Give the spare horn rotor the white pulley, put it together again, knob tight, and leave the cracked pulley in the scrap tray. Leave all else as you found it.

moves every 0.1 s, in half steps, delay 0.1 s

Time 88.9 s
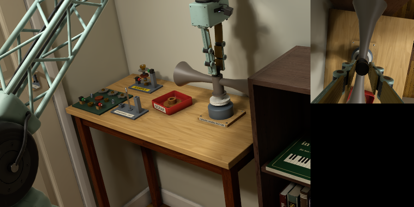C524 R532642629500600500424500435034e482506536

R503500503500586500500
R503500503502586499500
R503500503502586499500
R503500503502586499500
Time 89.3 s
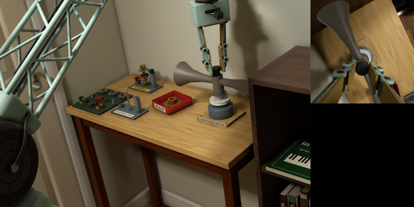C524 R532642629500600500400500498034e482506536

R504500505500586500500
R504500505500588500500
R504500505502588499500
R505500502503586497500
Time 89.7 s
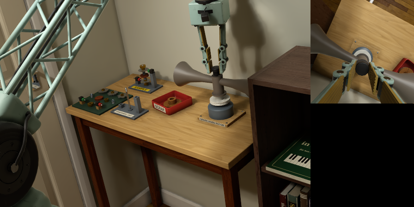C524 R531642629499600499418500557034e482507536

R506500504501586497500
R506500504500586500500
R505500502500586500500
R507500502501586497500
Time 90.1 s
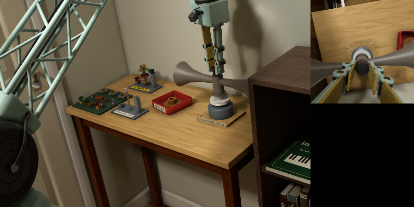C524 R531642629499600500466500594034e482507536

R507500502501586497500
R507500502499586498500
R507500502500586500500
R506500500500586500500
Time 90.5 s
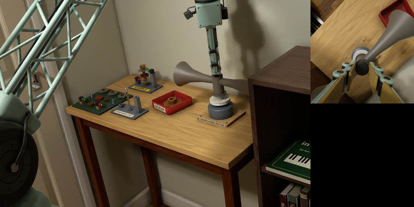C524 R531642630499600500519500598034e482506536

R506500500499586498500
R506500500499586498500
R506500500499586498500
R506500500500586500500
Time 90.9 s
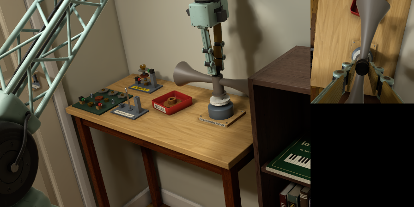C524 R531642630500600500578500563034e482506536

R506500498500586500500
R506500498500586500500
R506500498500586500500
R504500499500578500500
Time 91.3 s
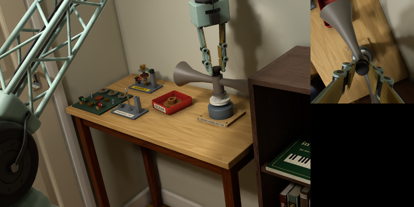C524 R532642630500600500600500506034e482506536

R504500499500550500500
hold
hold
R500500500
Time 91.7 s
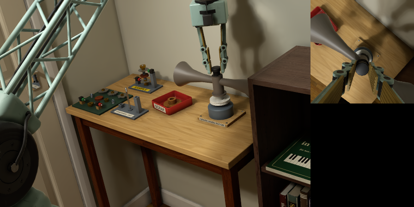C524 R532642630500600500597500477034e482506536

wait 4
R500500500500500500510
R500500500500500500509
hold
hold
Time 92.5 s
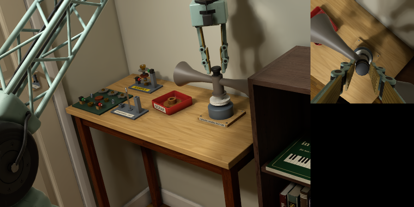C524 R532642630500600500597500477043e482506536

R500500500500484500500
R502500499500452500500
R504500499500426500500
R502500499500416500500
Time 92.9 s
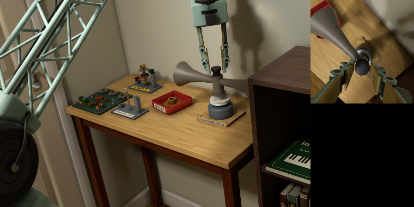C524 R532642630500600500600500507043e482506536

R500500500500414500500
R500500500500416500500
R502500499500416500500
R500500500500416500500
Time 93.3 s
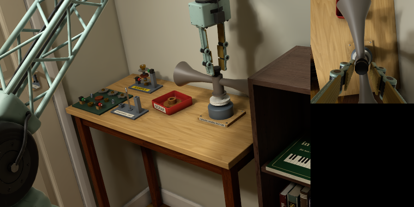C524 R532642630500600500577500564043e482506536

R500500500500416500500
R500500500499414498500
R500500500499414498500
R498500501500416500500
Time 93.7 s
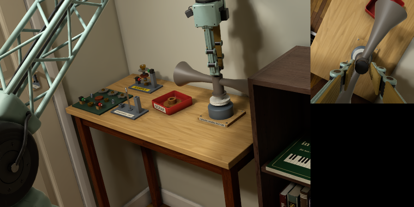C524 R532642630500600500533500594043e482506536

R500500500500416500500
R502502499500416500500
R500500500500416500500
R500500500500416500500
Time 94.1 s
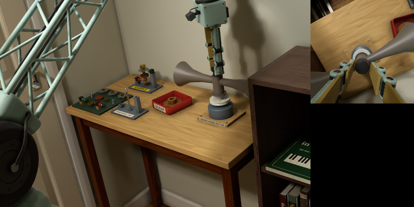C524 R532643630500600500465500594043e482506536

R500500500500414500500
R500500500500416500500
R500500500500416500500
R500500500500416500500
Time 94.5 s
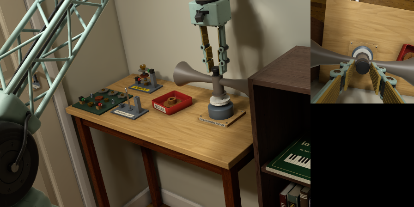C524 R532643630500600500422500562043e482506536

R500500500500416500500
R500500500500416500500
R500500500499414498500
R500500500499414498500
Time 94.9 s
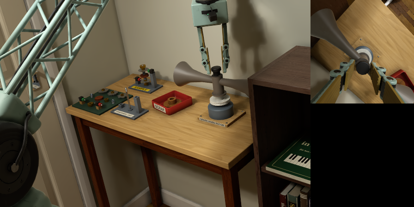C524 R532642630500600500400500497043e482507536

R500500500500416500500
R500500500500416500500
R500500500500416500500
R498500501500416500500
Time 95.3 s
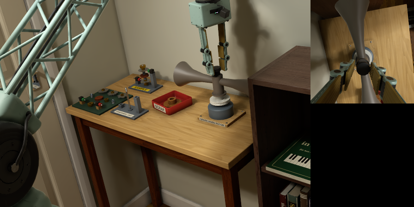C524 R532643630500600500416500446043e482507536

R500500500500416500500
R500500500500416500500
R500500500500440500500
R500500500500472500500
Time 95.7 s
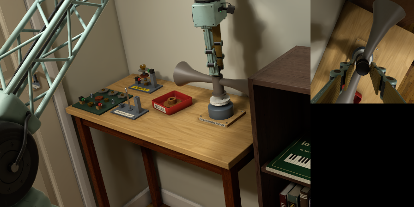C524 R532642630500600500464500407043e482507536

hold
R500500500500500500486
hold
hold
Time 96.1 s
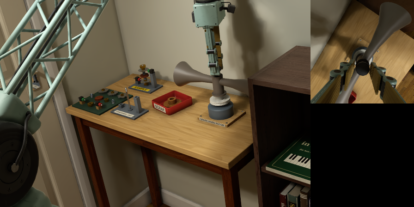C524 R532642630500600500467500406038e482507536

hold
R501500502500502500500
R501500502502526499500
R501500502502558499494
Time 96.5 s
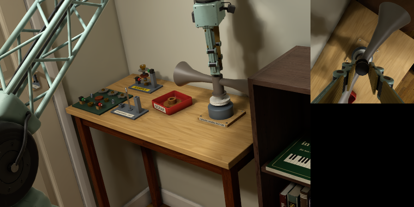C524 R532643629500600500461500408034e482506536

R501500502500580500500
R501500502500586500500
R501500504502586499500
R501500504500586500500
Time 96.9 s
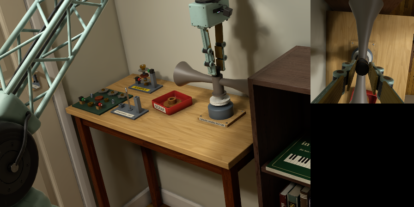C524 R532643629500600500416500446034e482506536

R501500504500586500500
R501500504502586499500
R503500503502586499500
R503500503502586499500
